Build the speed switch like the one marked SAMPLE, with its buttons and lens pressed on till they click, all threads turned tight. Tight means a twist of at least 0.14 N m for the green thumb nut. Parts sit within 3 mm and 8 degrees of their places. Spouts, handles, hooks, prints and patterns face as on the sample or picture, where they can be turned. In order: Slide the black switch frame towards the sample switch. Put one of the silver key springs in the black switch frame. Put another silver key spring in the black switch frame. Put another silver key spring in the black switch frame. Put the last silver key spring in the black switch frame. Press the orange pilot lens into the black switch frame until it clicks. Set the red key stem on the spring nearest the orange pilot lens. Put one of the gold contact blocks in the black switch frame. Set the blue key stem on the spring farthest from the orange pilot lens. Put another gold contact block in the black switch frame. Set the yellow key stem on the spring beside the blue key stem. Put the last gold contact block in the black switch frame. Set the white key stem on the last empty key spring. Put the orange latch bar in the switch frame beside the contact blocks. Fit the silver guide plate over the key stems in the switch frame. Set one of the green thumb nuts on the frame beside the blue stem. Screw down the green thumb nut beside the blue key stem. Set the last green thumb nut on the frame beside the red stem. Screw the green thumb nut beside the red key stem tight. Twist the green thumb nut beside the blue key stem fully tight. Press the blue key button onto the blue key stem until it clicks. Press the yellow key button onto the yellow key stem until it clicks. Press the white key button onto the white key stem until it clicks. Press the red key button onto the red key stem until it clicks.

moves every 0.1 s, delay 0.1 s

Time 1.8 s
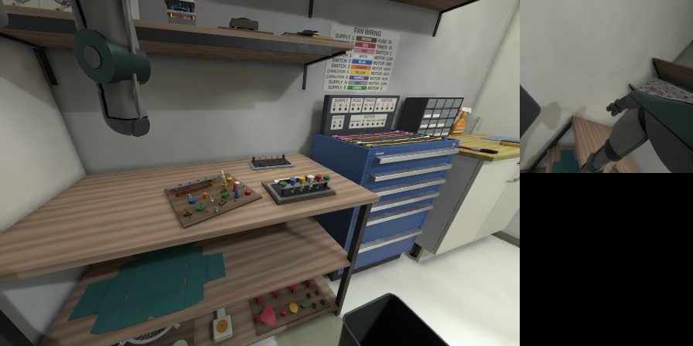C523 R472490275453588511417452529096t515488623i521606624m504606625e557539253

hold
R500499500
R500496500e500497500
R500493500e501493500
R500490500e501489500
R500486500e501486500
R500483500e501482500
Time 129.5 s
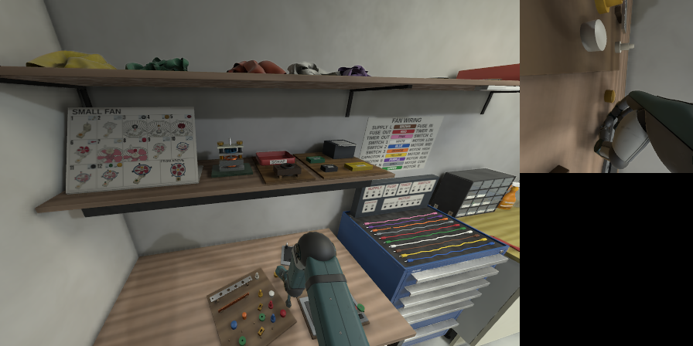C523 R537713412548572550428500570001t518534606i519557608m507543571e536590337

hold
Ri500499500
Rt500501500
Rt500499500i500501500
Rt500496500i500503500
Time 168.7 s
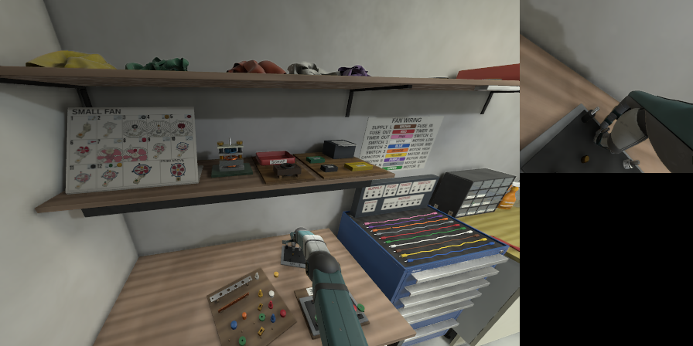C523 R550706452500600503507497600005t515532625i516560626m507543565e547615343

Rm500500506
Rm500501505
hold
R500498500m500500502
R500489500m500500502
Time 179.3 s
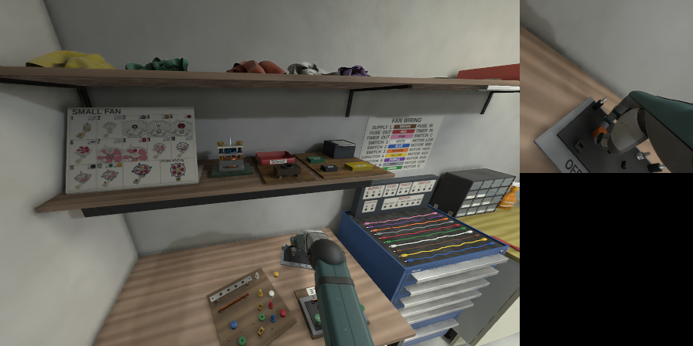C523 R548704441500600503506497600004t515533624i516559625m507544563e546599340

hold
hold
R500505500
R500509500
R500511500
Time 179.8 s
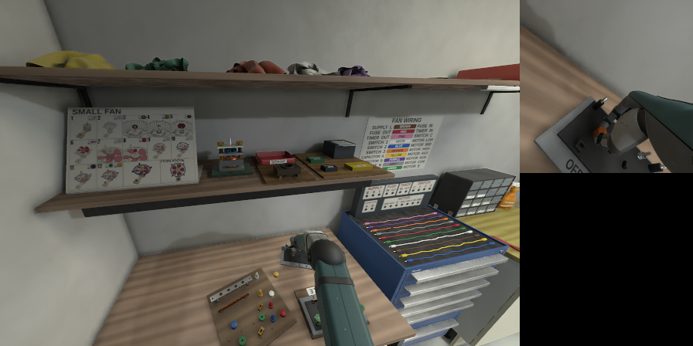C523 R548705441500600504506496600004t515533624i516559625m507544563e546600340

R499515499
R499515499
hold
hold
R500506499
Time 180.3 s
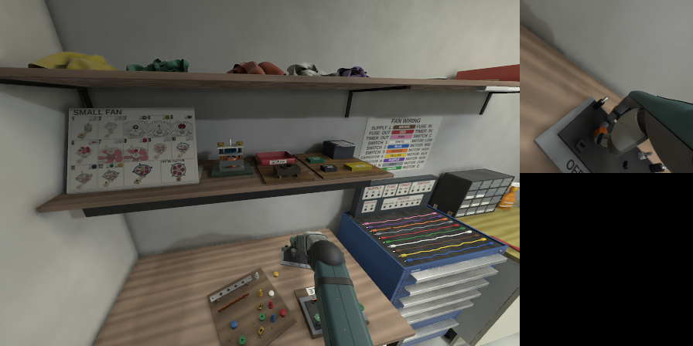C522 R548706442500600505506495600004t515533624i516559625m507544563e546601342

R500500499
R499499500
R499499499
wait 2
Rt502519493i503480492
R499500500t500501500i500499500
Rt500498500i500502500
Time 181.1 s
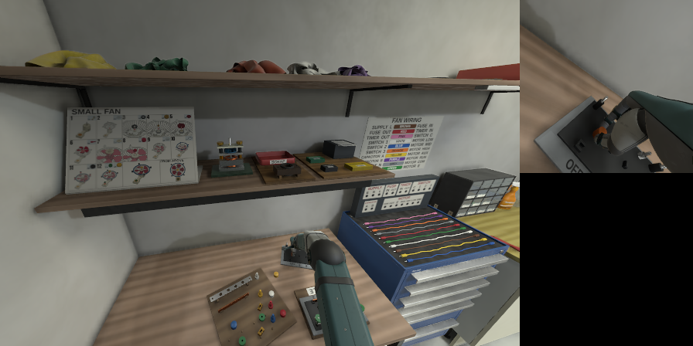C523 R548705441500600503506497600004t515533624i516559625m507544563e546600340

R500498500t500496500i500504500
R500490499t501495500i500505500m500500502
R498481496t501499500i500502499m500499505
R491478483500499500500t501497500i500504499m500499504
R484482469500497500500m500497505
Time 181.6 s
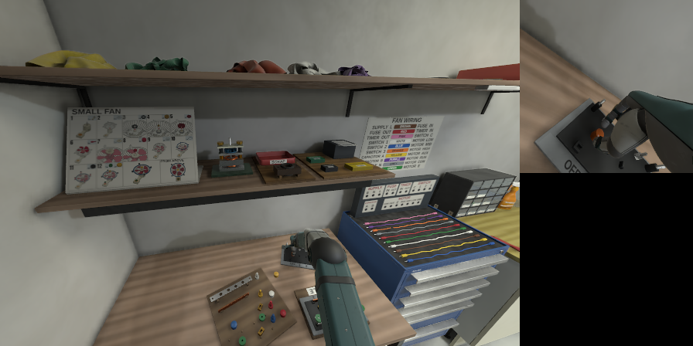C523 R548701440500600503506497600011t515528624i516565626m507544565e546596339

R478489459499496500500m499498504
R475495454499496500500i500501501m499501506
R474499452499496500500m500501503
R474500451498495500500m500501502
R474500452498495500500m500501502
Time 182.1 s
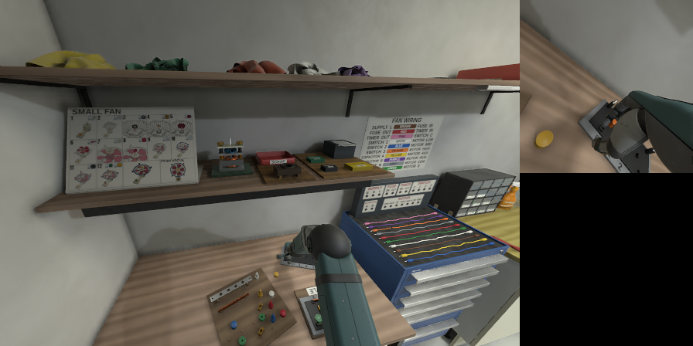C523 R536695419500600504499496600014t515526624i516568626m506543573e541577330

R473500452498495500500
R473499452498494500500
R473499452499494500500
R473499452499493500500
R473501453498493500500
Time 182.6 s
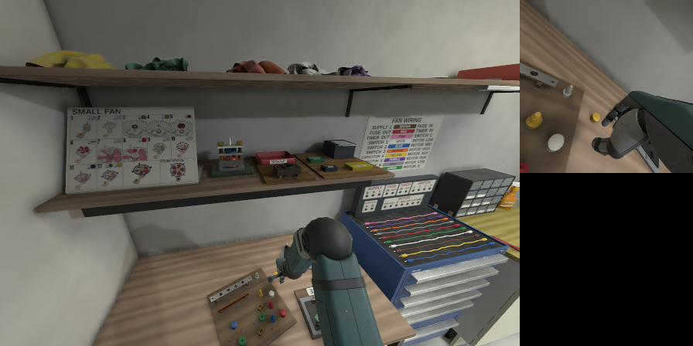C523 R523695393500600502489498599015t515526624i516568626m506544574e534566321

R475510457498493500500
R479519463499494500500
R487522478
R494521492499499500500
R497514498
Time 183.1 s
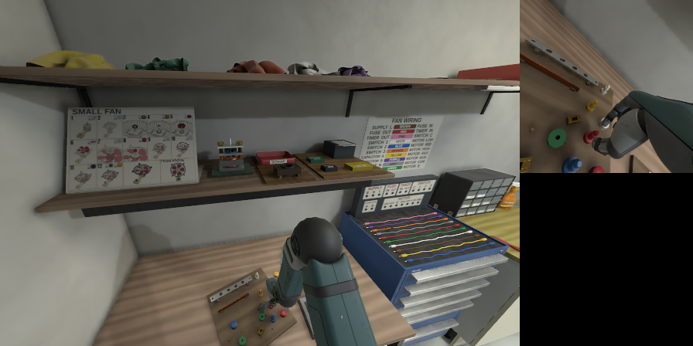C523 R512701372500600501478499598015t515526624i516568626m506544575e528564319

R498506500500500500500
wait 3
R500500500
hold
hold
Rt500501500i500497499
R501500500t500505499i500493498m500500498
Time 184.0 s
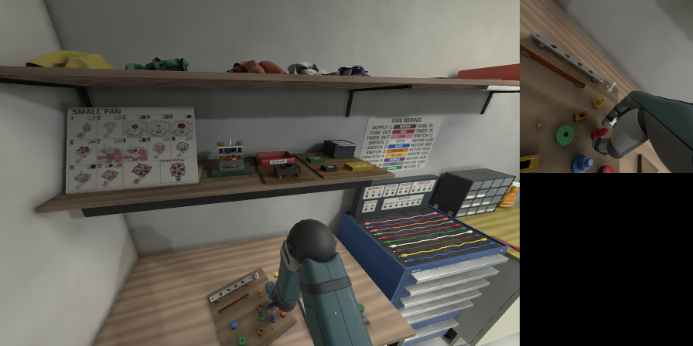C523 R511705372500600500478500598014t515526624i516568626m506544575e527567321

Rt500504501i500495500m500500499
Rm500499500
Rt500502501i500498501m500500501
Rt500505500i500495500
Rt500506500i500494500
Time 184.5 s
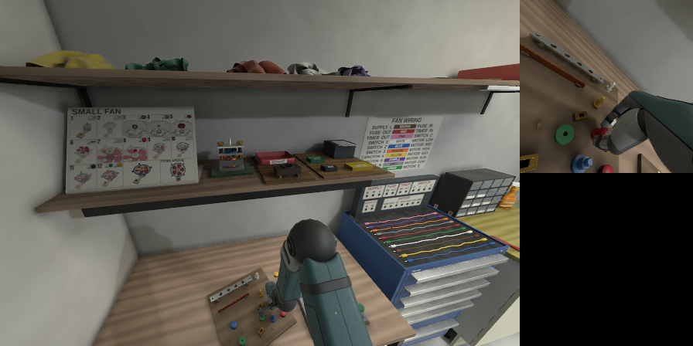C523 R511705372500600500478500598007t515531625i516562626m506543574e527567321

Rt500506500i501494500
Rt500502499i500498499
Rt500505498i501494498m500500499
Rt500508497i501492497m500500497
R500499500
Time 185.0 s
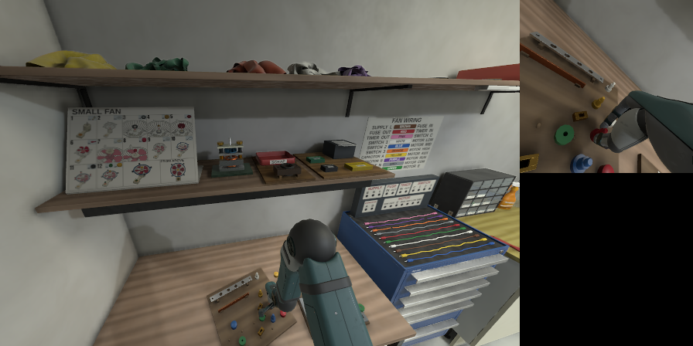C523 R511705372500600500478500598002t515534625i516558626m506544574e527567321

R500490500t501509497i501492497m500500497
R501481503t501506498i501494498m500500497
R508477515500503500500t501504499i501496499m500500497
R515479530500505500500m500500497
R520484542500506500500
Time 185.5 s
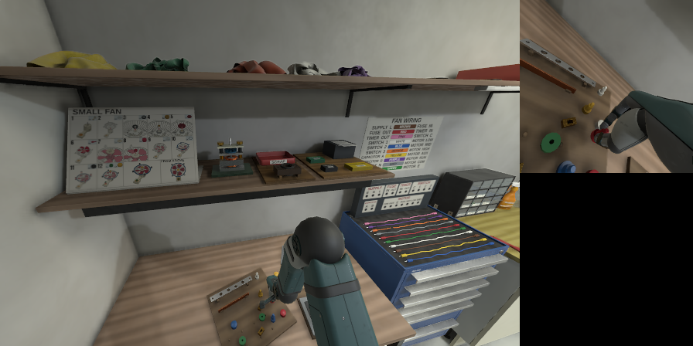C523 R514697377500600500481500598002t515534624i516558626m506544569e529563318

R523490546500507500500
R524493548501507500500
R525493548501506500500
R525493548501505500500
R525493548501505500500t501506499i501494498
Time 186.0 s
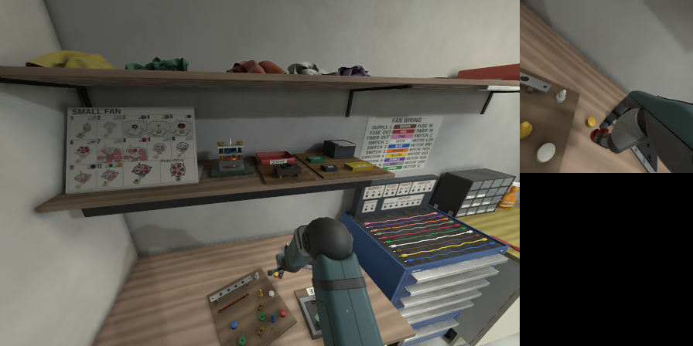C523 R525692402500600500492500600002t515534624i516558626m506544568e535567322

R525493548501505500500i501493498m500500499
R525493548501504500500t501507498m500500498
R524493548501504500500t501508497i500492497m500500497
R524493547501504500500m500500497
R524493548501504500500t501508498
